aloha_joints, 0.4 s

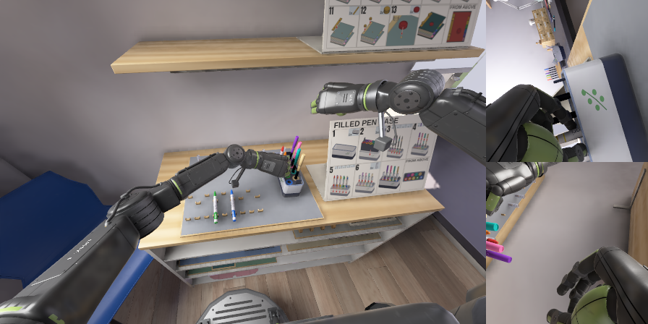R joints 80 76 -65 111 84 -43 -57, 551 -313 315, 78 -20 -59, 25 97 1, 8, tips 20 27 125, 21 61 126, 5 39 109, -9 34 64, -20 35 59. L joints 60 1 -72 62 111 -37 -133, 529 -229 105, 59 -67 -46, 74 67 -3, 5, tips 22 -31 125, 21 -64 125, 5 -37 69, -9 -34 64, -20 -36 59. Torso joints 395. Base. Camera 103 -13 585, 69 -9 -72, -13 -99 0
[1.047, 0.010, -1.260, 1.075, 1.946, -0.642, -2.329, 0.05, 0.022, -0.031, 0.125, 0.021, -0.064, 0.125, 0.005, -0.037, 0.069, -0.009, -0.034, 0.064, -0.020, -0.036, 0.059, 1.396, 1.319, -1.133, 1.938, 1.472, -0.758, -0.989, 0.09, 0.020, 0.027, 0.125, 0.021, 0.061, 0.126, 0.005, 0.039, 0.109, -0.009, 0.034, 0.064, -0.020, 0.035, 0.059, 0.395, 0.000, 0.000, 0.000]

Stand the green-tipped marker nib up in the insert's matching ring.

[1.048, 0.030, -1.268, 1.109, 1.937, -0.633, -2.306, 0.05, 0.022, -0.030, 0.125, 0.021, -0.064, 0.125, 0.005, -0.037, 0.069, -0.009, -0.033, 0.065, -0.019, -0.035, 0.059, 1.396, 1.319, -1.133, 1.939, 1.471, -0.758, -0.988, 0.08, 0.020, 0.027, 0.124, 0.021, 0.060, 0.125, 0.005, 0.039, 0.109, -0.009, 0.035, 0.064, -0.019, 0.034, 0.060, 0.395, 0.000, 0.000, 0.000]
